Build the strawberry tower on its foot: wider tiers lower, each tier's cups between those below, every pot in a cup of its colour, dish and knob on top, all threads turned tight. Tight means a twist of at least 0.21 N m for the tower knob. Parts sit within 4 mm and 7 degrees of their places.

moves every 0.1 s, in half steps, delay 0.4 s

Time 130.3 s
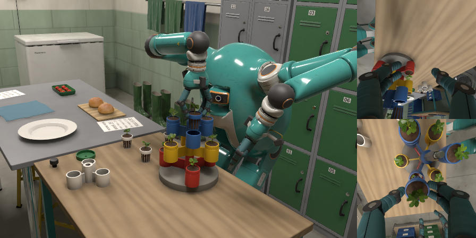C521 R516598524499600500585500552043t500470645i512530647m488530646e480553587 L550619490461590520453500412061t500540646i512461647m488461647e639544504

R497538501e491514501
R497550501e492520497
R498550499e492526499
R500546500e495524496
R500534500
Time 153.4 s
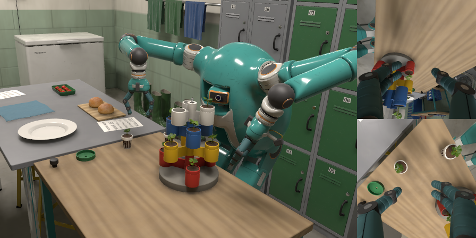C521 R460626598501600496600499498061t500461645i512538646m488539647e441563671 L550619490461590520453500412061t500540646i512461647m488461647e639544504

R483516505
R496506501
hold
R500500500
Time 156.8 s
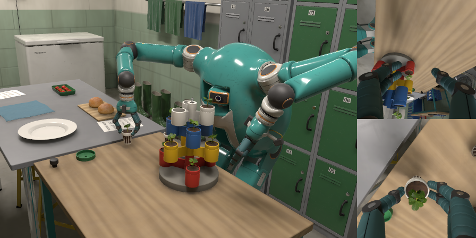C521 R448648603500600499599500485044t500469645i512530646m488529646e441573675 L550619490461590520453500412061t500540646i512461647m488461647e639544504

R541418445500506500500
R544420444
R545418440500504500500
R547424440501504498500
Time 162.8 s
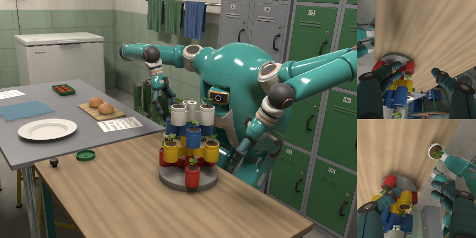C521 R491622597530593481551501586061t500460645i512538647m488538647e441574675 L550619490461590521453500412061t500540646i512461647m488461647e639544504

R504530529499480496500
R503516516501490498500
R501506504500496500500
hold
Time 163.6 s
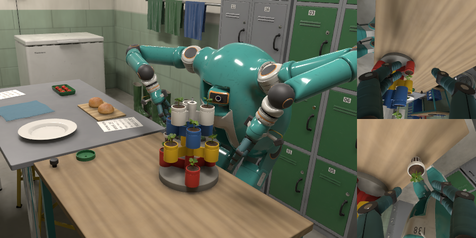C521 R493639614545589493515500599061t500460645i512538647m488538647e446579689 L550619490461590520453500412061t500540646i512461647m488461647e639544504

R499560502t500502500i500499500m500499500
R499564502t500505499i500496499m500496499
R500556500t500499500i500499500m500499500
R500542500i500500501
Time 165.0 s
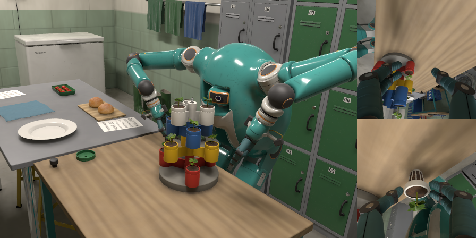C521 R493656615545589493515500599052t500465645i512534647m488534647e447589689 L550619490461590520453500412061t500540646i512461647m488461647e639544504

Rt500506498i500497499m500496499
Rt500510498i500495499m500494499
R500490500i500494499m500493499
R499474497t500509498i500493498
R495452490500504500500m500492498
R489434477500510500500
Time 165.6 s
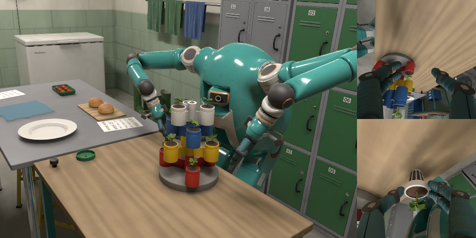C521 R493656615545589493515500599046t500468646i512531647m488531647e447589689 L550619490461590520453500412061t500540646i512461647m488461647e639544504

R485420465500512500500t500509498i500493499e489462483
R486412457501514498500e487464472
R488408451501514498500e485470465
R491408448500514500500e484474456
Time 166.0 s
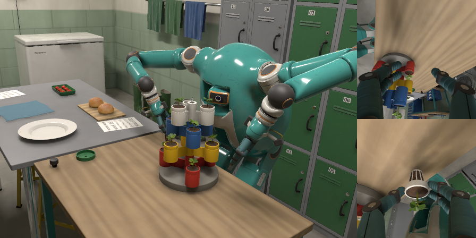C521 R493650614545589492516500599045t500469645i512530646m488531647e446586689 L550619490461590520453500412061t500540646i512461647m488461647e639544504

R494408447500514500500e484474450
R498408446501514498500e485474448
R501408445498516499500e488472445
R505410444498516499500e491470437
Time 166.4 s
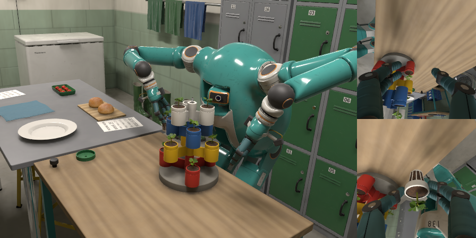C521 R490632605544589488526500596045t500469645i512530646m488531646e443579683 L550619490461590520453500412061t500540646i512461647m488461647e639544504

R510414442500514500500e492464435
R517414440500514500500
R524418439501514498500
R531420437501516498500
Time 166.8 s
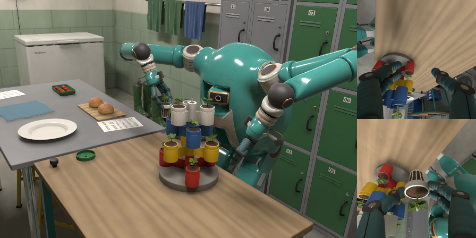C521 R489612593542589483537500593045t500469645i512530646m488530646e440573672 L550619490461590520453500412061t500540646i512461647m488461647e639544504

R540428436500516500500
R551436436498514499500e518452421
R559456436498514499500e523454423
R563480442500514500500
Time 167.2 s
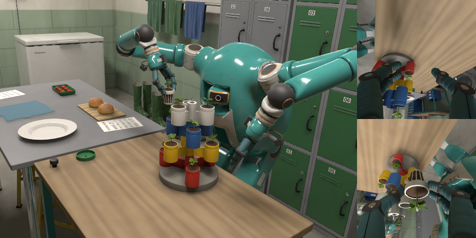C521 R492593579540589479547500588045t500469645i512530646m488530646e439565655 L550619490461590520453500412061t500540646i512461647m488461647e639544504

R557502455500512500500
R543514469498508499500
R525518484498506499500
R511510493
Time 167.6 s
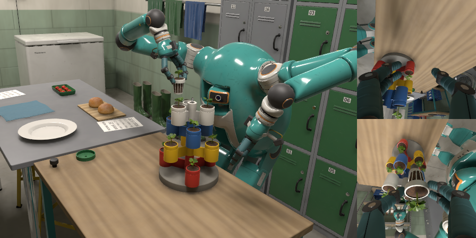C521 R503579565537589474557500582045t500469645i512530646m488530646e443554638 L550619490461590520453500412061t500540646i512461647m488461647e639544504

hold
hold
hold
hold
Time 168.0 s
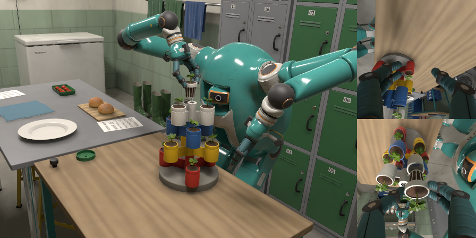C521 R513581557535589472563500578045t500469645i512530646m488530646e446553628 L550619490461590520453500412061t500540646i512461647m488461647e639544504

R497518501501500503500
R495540502502500505500
R496554501503500503500
R498556499e492524504
R500546500e494518504
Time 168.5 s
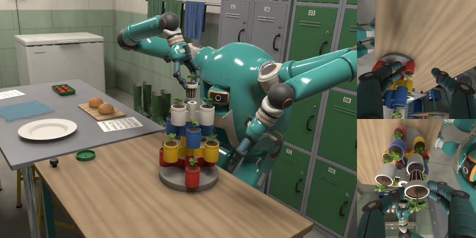C521 R513582557535589471563500578045t500469645i512530646m488530646e446553628 L550619490461590520453500412061t500540646i512461647m488461647e639544504

R500532500
R500516500
hold
hold
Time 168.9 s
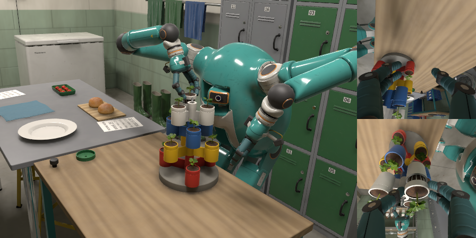C521 R512594558534590473563500578045t500469645i512530646m488530646e445557628 L550620490461590520453500412061t500540646i512461647m488461647e639544504

R500500500
Rt500507498i500495499m500495499
Rt500502500i500498500m500498500
Rt500499500i500501500m500501500
Rt500498500i500502500m500502500
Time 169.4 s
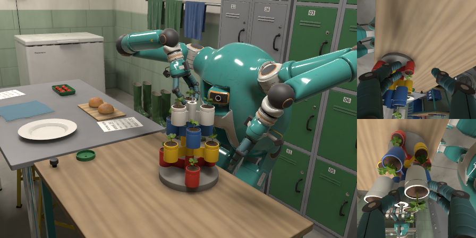C521 R512597558534590473563500578045t500469645i512530646m488531646e445560628 L550619490461590520453500412061t500540646i512461647m488461647e639544504

R500496500t500497500i500504500m500503500
R497482501t500496500i500504500m500504500
R492468504500502500500t500489500i500511500m500512500
R466468513503510503500t500481500i500519500m500519500
R435478526506520506500t500483500i500518500m500517500
R414492533506524506500e486484567
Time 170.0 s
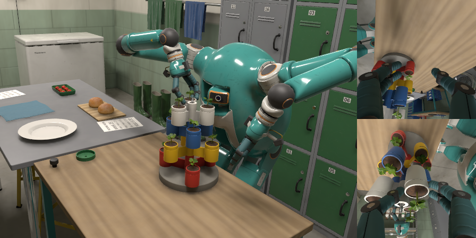C521 R512596558534590473563500578051t500466646i512533647m488533647e445560628 L550619490461590520453500412061t500540646i512461647m488461647e639544504

R405506534508526507500
R404516531508526507500
R405526527508526507500
R403536527510528508500
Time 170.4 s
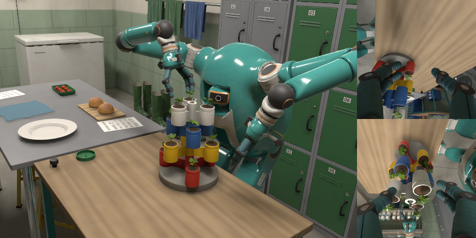C521 R502590561528592472570500571086t500448646i512551647m488551647e444556634 L550619490461590521453500412061t500540646i512461647m488461647e639544504

R406540525511528506500
R409544522509528505500e498510542
R410550520509526505500
R412554519511526506500
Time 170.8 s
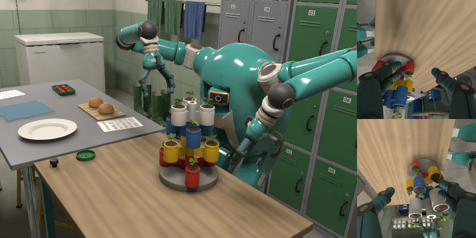C521 R481594568518595473583500556091t500445646i512554647m488553647e441557648 L550619490461590520453500412061t500540646i512461647m488461647e639544505

R415560518511528504500
R416560514509528503500
R417562512509528503500
R419564511511526504500
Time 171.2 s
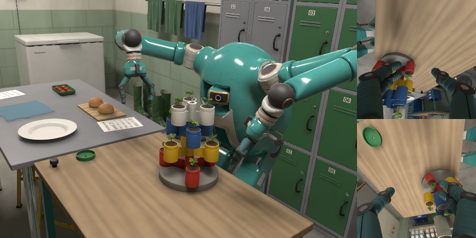C521 R458606574508597478594500535091t500445646i512554647m488553647e440561659 L550619490461590520453500412061t500540646i512461647m488461647e639544504

R422568510512526502500e497520490
R423570508510528502500
R425572507510528502500
R425574507510526502500
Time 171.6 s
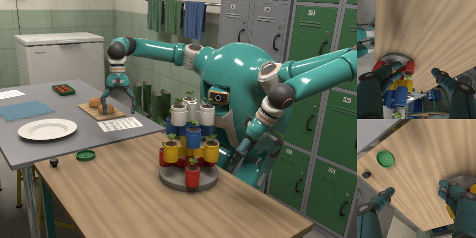C521 R441618577503599484599500517091t500445646i512554647m488553647e439565660 L550619490461590520453500412061t500540646i512461647m488461647e639544504

R428574506510526502500
R434570501509526499500
R441564500509522499500
R454550498506516500500
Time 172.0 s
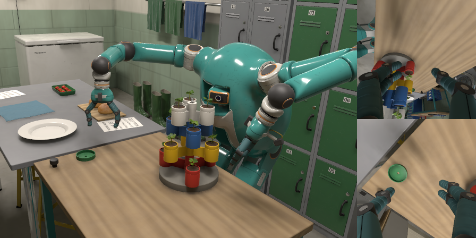C521 R424634579500600492600500497091t500445646i512554647m488553647e439571657 L550619490461590520453500412061t500540646i512461647m488461647e639544504

R469534497504512501500
R482516498502508501500
hold
R501500498
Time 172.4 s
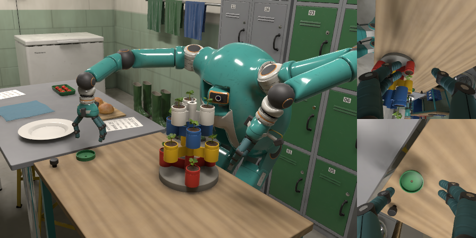C521 R409650579500600499598499478091t500445646i512554647m488553647e439580646 L550619490461590520453500412061t500540646i512461647m488461647e639544504

hold
R500500500
hold
hold
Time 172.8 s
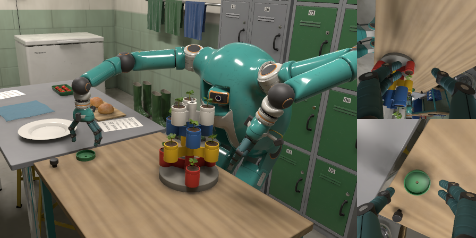C521 R407652579500600500597500474091t500445646i512554647m488553647e440582644 L550619490461590520453500412061t500540646i512461647m488461647e639544504

R500518500t500504500i500499500m500499500
R501536498t500508500i500496500m500496500e502512494
R501546498t500503500i500499500m500499500e503516491
R498548499t500504500i500498500m500497500
R499544502t500506500i500496500m500495500
R502534501t500508500i500494500m500494500
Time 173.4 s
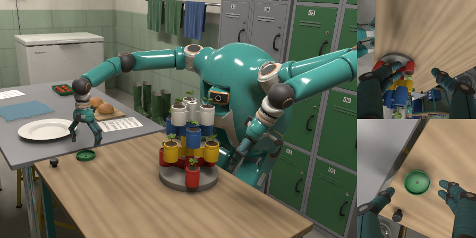C521 R407653579500600500597500475090t500446646i512554647m488553647e440582644 L550619490461590520453500412061t500540646i512461647m488461647e639544504

R500518500t500495500i500501500m500501500
Rt500492500i500502500m500503500
Rt500492500m500503500
Rt500497500
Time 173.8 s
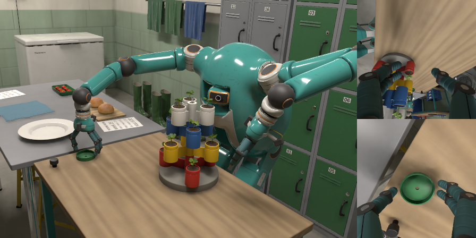C521 R407663579500600500597500475081t500453646i512551647m488550647e441587642 L550619490461590520453500412061t500540646i512461647m488461647e639544504

Rt500506500i500496500m500496500
Rt500508500i500495500m500495500
Rt500506500i500495500m500495500
Rt500502500i500495500m500495500
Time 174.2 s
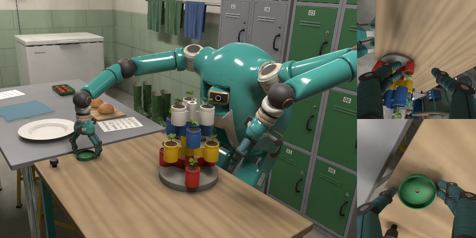C521 R407666579500600500597500475086t500447646i512550647m488551647e441588642 L550619490461590520453500412061t500540646i512461647m488461647e639544504

Rt500496500i500495500m500499500
Ri500495500
Ri500495500m500501500
Ri500495500
Ri500495500
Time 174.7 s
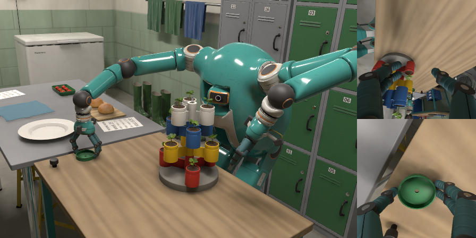C521 R407666579500600500597500475075t500453646i512544647m488546647e441588642 L550619490461590520453500412061t500540646i512461647m488461647e639544504

Ri500499500
Rt500508500i500497500m500496500
Rt500513499i500494499m500492500
R500498500t500517499i500490499m500489500
R503482499t500514499i500488498
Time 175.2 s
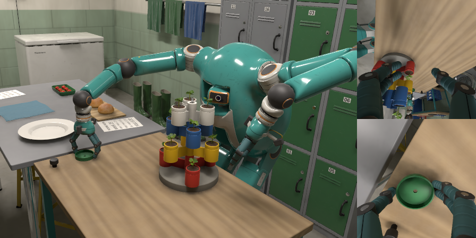C521 R407665579500600500597500475077t500449646i512539647m488547647e441588642 L550619490461590520453500412061t500540646i512461647m488461647e639544504

R505462498500498500500t500514499i500485498m500489499
R520444492500496500500
R539432486500494500500i500486498
R554422479500490500500t500515499
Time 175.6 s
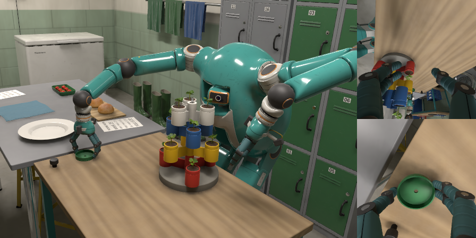C521 R407664579500600500597500475071t500453646i512540647m488544647e441587642 L550619490461590520453500412061t500540646i512461647m488461647e639544504

R561420479500490500500e496454505
R564418476500490500500e498452499
R566420477501490498500
R568422476501490498500
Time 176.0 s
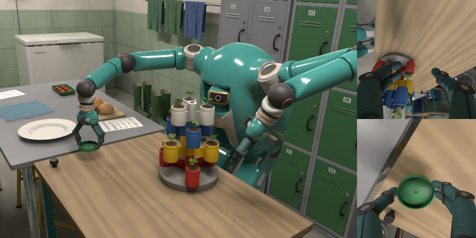C521 R413652576500600500598500478071t500453645i512539647m488543647e440582644 L550619490461590520453500412061t500540646i512461647m488461647e639544504

R568422476500490500500
R568422476500490500500
R570424476501490498500
R571426475501490498500e510460472
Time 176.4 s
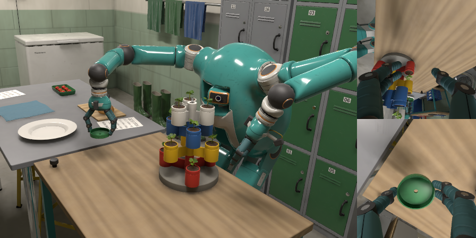C521 R427634571500600500599500486071t500453646i512539647m488543647e439573645 L550619490461590520453500412061t500540646i512461647m488461647e639544504

R573426475500490500500e513458464
R573426475500490500500e515460465
R575428476501490498500e518460462
R575430474501490498500
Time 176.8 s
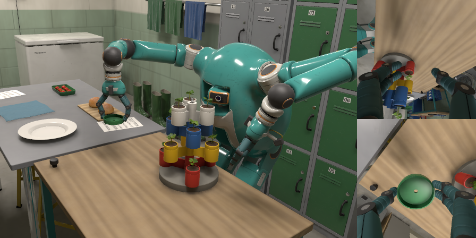C521 R443618566500600500600500493071t500453646i512539647m488543647e440565641 L550619490461590520453500412061t500540646i512461647m488461647e639544504

R577432475500490500500
R579434475500490500500
R580434474501490498500
R582438472501490498500e541442457 Le500502500
